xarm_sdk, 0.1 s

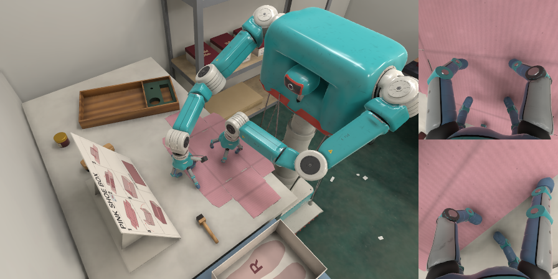R 543 -125 0, -8 0 -100, 100 1 -8, 31, tips 0 -23 111, 93 0 111, 0 22 110, -95 0 110. L 351 -113 24, 0 -29 -96, -73 66 -20, 92, tips 0 53 123, 53 0 123, 0 -52 123, -52 0 122. Base. Camera 829 448 927, -38 -54 -75, -81 58 0
right.set_servo_cartesian([543.1, -125.0, -0.1, -175.5, -0.1, 90.8])
right.set_gripper_position(211)
right.move_thumb(0.0, -22.6, 111.1)
right.move_index(93.4, 0.0, 111.0)
right.move_middle(0.0, 22.0, 110.2)
right.move_ring(-95.0, 0.0, 109.7)
left.set_servo_cartesian([351.0, -113.1, 24.5, -168.3, -11.9, -134.4])
left.set_gripper_position(620)
left.move_thumb(0.0, 53.2, 122.9)
left.move_index(52.8, 0.0, 123.1)
left.move_middle(0.0, -52.3, 122.7)
left.move_ring(-52.4, 0.0, 122.2)
base.move(0.0, 0.0, 0.0)

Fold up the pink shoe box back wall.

right.set_servo_cartesian([540.9, -125.4, -2.5, -175.2, 0.1, 90.8])
right.set_gripper_position(215)
right.move_thumb(0.0, -22.5, 111.1)
right.move_index(98.3, 0.0, 106.1)
right.move_middle(0.0, 22.9, 111.3)
right.move_ring(-97.5, 0.0, 106.3)
left.set_servo_cartesian([351.6, -112.9, 18.8, -168.2, -12.5, -134.4])
left.set_gripper_position(622)
left.move_thumb(0.0, 53.4, 123.1)
left.move_index(52.5, 0.0, 123.1)
left.move_middle(0.0, -52.6, 122.7)
left.move_ring(-52.8, 0.0, 123.0)
base.move(0.1, 0.0, 0.0)
